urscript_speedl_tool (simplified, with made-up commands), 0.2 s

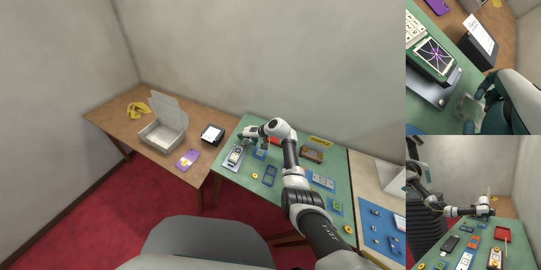R 251 616 494, 11 98 18, -85 0 53, 22, tips 17 21 107, 17 71 109, 6 45 63, -10 43 56, -22 42 51. Base. Camera 629, 0 75 66, 100 0 0

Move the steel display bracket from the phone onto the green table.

speedl(in_tool([0.012, 0.003, 0.046, 0.00, 0.00, 0.00]), a=5)
rq_move(237)
set_thumb([0.000, 0.000, 0.000])
set_index([0.000, 0.000, 0.000])
set_middle([0.000, 0.000, 0.000])
set_ring([0.000, 0.000, 0.000])
set_little([0.000, 0.000, 0.000])
set_base([0.000, 0.000, 0.00])
